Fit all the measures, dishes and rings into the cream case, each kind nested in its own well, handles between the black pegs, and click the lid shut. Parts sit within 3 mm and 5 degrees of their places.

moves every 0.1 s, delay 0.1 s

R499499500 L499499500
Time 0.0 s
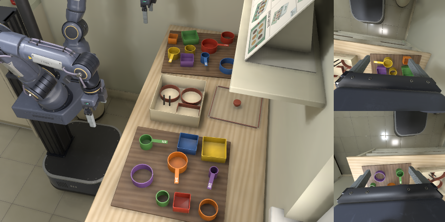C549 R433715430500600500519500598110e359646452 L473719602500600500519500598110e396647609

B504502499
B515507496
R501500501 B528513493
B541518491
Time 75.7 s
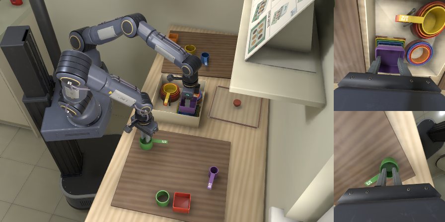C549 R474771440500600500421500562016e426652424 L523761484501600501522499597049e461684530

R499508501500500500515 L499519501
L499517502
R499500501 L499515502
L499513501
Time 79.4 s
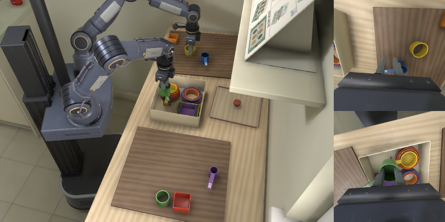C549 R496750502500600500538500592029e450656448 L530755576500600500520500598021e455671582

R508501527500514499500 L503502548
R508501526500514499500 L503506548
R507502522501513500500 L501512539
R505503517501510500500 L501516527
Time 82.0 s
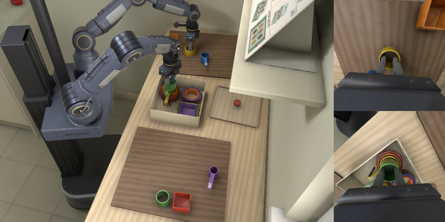C549 R502763519500600500568500573029e461663464 L532774604500600500518500598021e460684593

R499518499 L499503499
R499517499
R499513499
R499509500
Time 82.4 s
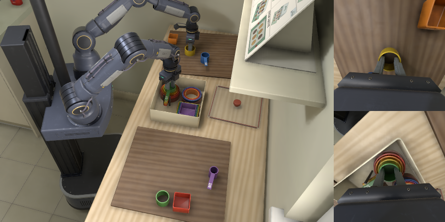C549 R502771519500600500568500573029e464666467 L532776604500600500518500598032e460685594

R499505499
R499501499
hold
hold
R499500499500500500490 L499494500
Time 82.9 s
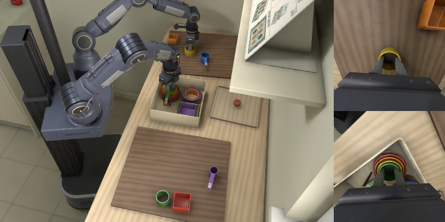C549 R502773519500600500568500573029e465667467 L532776604500600500518500598033e460685594

L499489500
L499485499
R499499499 L499482499
R499495499 L499477499
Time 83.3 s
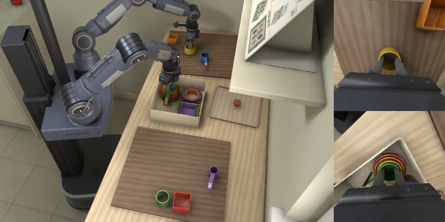C549 R502773519500600500568500573029e465667467 L532772604500600500518500598033e460684593

R499489500 L499473498
R499478500 L499472494
R500468497501500500508 L499472489
R500465486500497500500 L498476485500501500500
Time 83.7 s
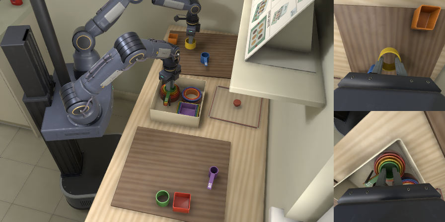C549 R502768519500600500568500573019e463665466 L532761603500600500518500598033e457679592

R501468472500495500500 L498479482
R502480459500494500500 L499485475
R503493451500494500500e491495467 L498492470
R503499449500495501500 L498497469
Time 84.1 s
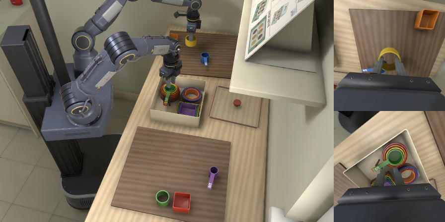C549 R502756511501600500564499577025e456659456 L532753597500600500519500598033e455675588

R503500448500495500500 L498498468
R503500448499494500500 L498498468
R503499449499494500500 L498498469500501500500
R503499448500494500500 L499499468
